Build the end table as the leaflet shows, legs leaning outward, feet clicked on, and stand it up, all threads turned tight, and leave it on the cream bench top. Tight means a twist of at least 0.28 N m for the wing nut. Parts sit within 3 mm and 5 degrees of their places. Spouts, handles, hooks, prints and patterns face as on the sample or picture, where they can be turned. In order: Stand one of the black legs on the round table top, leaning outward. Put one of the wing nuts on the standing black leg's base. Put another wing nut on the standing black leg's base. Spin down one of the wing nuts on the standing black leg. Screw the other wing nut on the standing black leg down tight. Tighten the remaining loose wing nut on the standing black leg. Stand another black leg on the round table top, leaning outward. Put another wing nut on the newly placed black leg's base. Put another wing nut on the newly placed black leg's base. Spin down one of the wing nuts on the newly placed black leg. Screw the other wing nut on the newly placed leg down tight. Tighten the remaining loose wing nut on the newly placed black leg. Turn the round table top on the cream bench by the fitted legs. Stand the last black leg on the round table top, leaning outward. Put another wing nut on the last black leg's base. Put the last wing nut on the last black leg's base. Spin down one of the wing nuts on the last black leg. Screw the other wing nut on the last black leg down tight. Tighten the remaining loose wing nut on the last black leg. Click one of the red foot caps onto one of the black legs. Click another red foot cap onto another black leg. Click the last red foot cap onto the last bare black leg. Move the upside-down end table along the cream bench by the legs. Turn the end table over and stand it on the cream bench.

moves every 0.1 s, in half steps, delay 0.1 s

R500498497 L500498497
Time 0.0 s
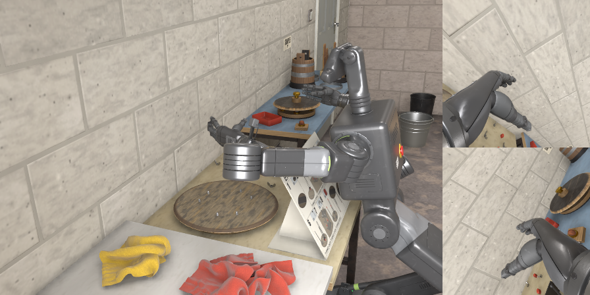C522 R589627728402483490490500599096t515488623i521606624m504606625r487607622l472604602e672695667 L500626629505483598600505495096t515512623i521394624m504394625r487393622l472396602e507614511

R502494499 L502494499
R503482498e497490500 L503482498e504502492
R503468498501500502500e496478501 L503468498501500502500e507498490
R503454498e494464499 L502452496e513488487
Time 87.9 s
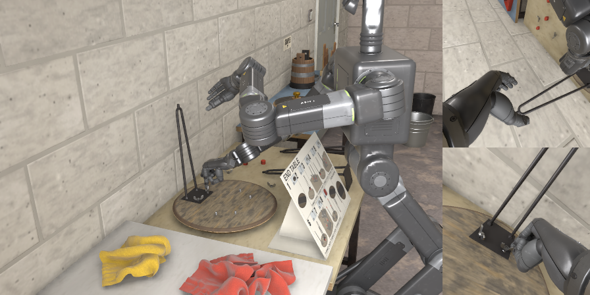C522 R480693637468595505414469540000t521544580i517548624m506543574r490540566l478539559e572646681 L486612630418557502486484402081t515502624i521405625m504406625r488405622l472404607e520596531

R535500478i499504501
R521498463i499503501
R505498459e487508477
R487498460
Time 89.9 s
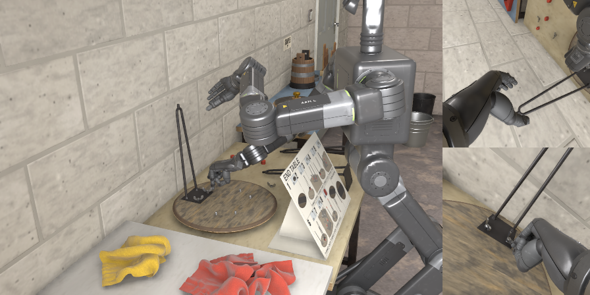C522 R483694631469595505414469540000t521544580i517549625m506543574r490540566l478539559e573648679 L486612630418557502486484402081t515502624i521405625m504406625r488405622l472404607e520596531

R471498469e475502468
R462496483e472498474
R460496497e474494482
R462496514i499505501e481492497
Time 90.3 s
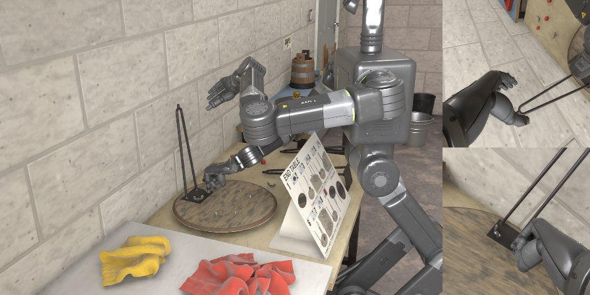C522 R477694628469595505413469540000t521544580i518545624m506543574r490540566l478539559e568648674 L486612630418557502486484402081t515502624i521405625m504406625r488405622l472404607e520596531

R474498526e489490507
R489498534e501490520
R504498538
R520498536
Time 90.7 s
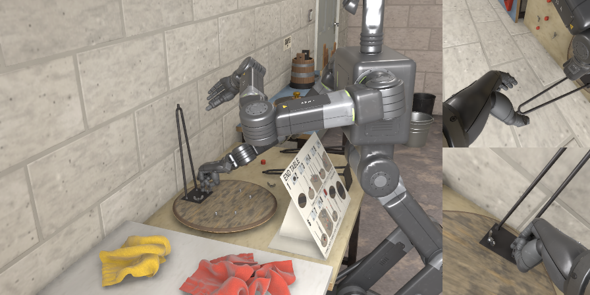C522 R474694633469595505413469539000t521544580i518546624m506543574r490540566l478539559e568646677 L486612630418557502486484402081t515502624i521405625m504406625r488405622l472404607e521596531

R533498530i499506502
R542498516i499507502
R546500500i499505501
R539500483i500501500
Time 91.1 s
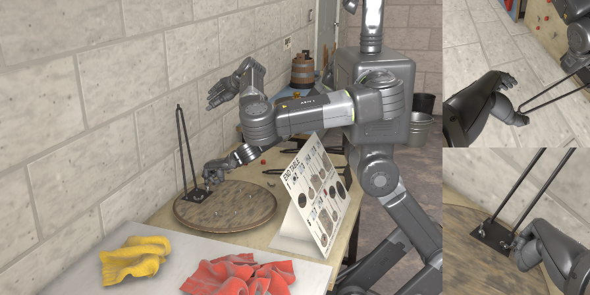C522 R481694637468595505414469540000t521544580i516553626m506543574r490540566l478539559e573647681 L486612630418557502486484402081t515502624i521405625m504406625r488405622l472404607e520596531

R529500471
R514498461
R499498459e484508473
R482498464i499501500e473504470
